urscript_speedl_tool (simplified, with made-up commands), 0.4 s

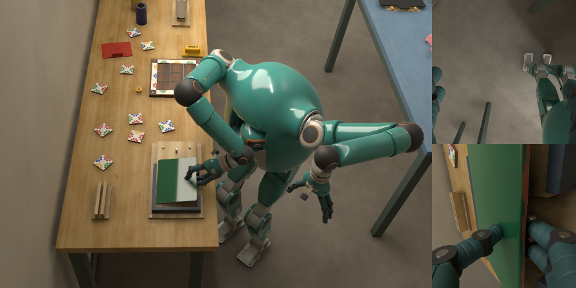R 3 1456 1039, -80 60 -4, 60 80 3, 1, tips 0 -8 143, 12 10 146, -12 10 146. L 385 1277 835, 0 100 0, -73 0 68, 126, tips 0 75 145, 12 -74 147, -12 -74 147. Base. Camera 1518, 5 77 64, 100 -7 0

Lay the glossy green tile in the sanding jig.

right: speedl(in_tool([-0.005, 0.018, 0.027, 0.10, -0.01, -0.01]), a=5)
right: rq_move(255)
right: set_thumb([0.000, 0.000, 0.000])
right: set_index([0.000, 0.000, 0.000])
right: set_middle([0.000, 0.000, 0.000])
left: speedl(in_tool([0.000, 0.000, 0.000, 0.00, 0.00, 0.00]), a=5)
left: rq_move(0)
left: set_thumb([0.000, 0.000, 0.000])
left: set_index([0.000, 0.000, 0.000])
left: set_middle([0.000, 0.000, 0.000])
set_base([0.000, 0.000, 0.000])
